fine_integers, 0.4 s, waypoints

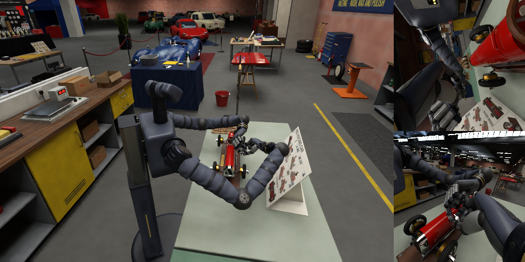R 470 -150 183, -49 43 -76, 20 90 39, 5, tips 16 31 125, 16 58 126, 7 44 68, -10 41 60, -21 40 55. L 465 -143 177, 4 -86 -51, 98 12 -12, 6, tips 15 -32 124, 16 -61 126, 7 -44 74, -10 -40 66, -22 -39 60. Base. Camera -116 -1008 892, 29 82 -49, 94 -35 -3
46993,-14952,18342,-1163,-25210,-5913,507,1562,3098,12469,1599,5776,12596,662,4433,6772,-1008,4138,5995,-2114,4020,5454,46497,-14271,17723,14446,17557,-9531,565,1532,-3178,12397,1601,-6101,12595,655,-4386,7387,-960,-4041,6637,-2156,-3940,5962,0,0,0

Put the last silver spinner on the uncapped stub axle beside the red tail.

46994,-14949,18350,-1163,-25211,-5915,0,1632,3662,12331,1675,5203,12468,661,4429,6778,-1018,4136,5982,-2070,4023,5473,46478,-14250,17740,14445,17557,-9531,59,1529,-3827,12222,1674,-5222,12330,655,-4386,7087,-960,-4041,6337,-2056,-3940,5762,-4,0,0
